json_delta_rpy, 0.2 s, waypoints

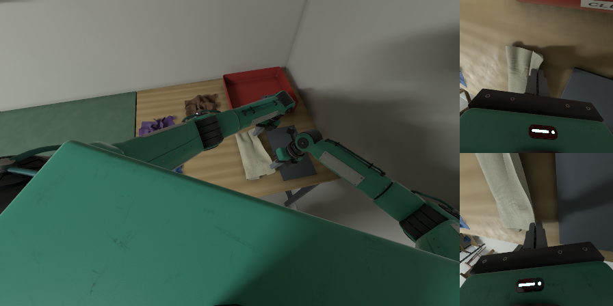R 482 -65 45, -20 36 -91, 45 -79 -42, 2. L 631 52 39, -22 36 -90, 45 -78 -43, 2. Base. Head 18 62. Camera 117 19 778, 44 15 -88, 31 -95 0

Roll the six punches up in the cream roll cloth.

{"right": {"position": {"x": 0.5, "y": -1.1, "z": -2.3}, "rotation": {"roll": -1.5, "pitch": -0.7, "yaw": 0.0}}, "left": {"position": {"x": 0.7, "y": -2.1, "z": -2.7}, "rotation": {"roll": -0.6, "pitch": -0.4, "yaw": 0.0}, "grip": 0.01}, "head": {"pan": -0.1, "tilt": 0.0}}
